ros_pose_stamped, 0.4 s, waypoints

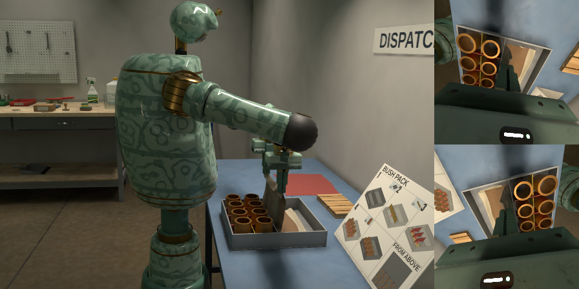R 349 -105 189, 0 0 -100, -100 -1 0, 2. L 344 93 187, -1 0 -100, 100 1 -1, 3. Base. Camera 16 -1267 634, 10 96 -24, 100 -10 1
right_pose: {position: {x: 0.3493, y: -0.1050, z: 0.1890}, orientation: {x: -0.709, y: 0.705, z: 0.001, w: 0.000}}
right_gripper: {position: 0.0025}
left_pose: {position: {x: 0.3438, y: 0.0934, z: 0.1874}, orientation: {x: -0.704, y: -0.710, z: 0.003, w: 0.002}}
left_gripper: {position: 0.0027}
base: {forward: 0.0000, left: 0.0000, turn_left: 0.000}

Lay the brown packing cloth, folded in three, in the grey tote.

right_pose: {position: {x: 0.4447, y: -0.1058, z: 0.0897}, orientation: {x: -0.709, y: 0.704, z: 0.023, w: -0.022}}
right_gripper: {position: 0.0000}
left_pose: {position: {x: 0.4397, y: 0.0923, z: 0.0885}, orientation: {x: -0.707, y: -0.707, z: 0.024, w: 0.020}}
left_gripper: {position: 0.0041}
base: {forward: 0.0000, left: -0.0001, turn_left: 0.000}
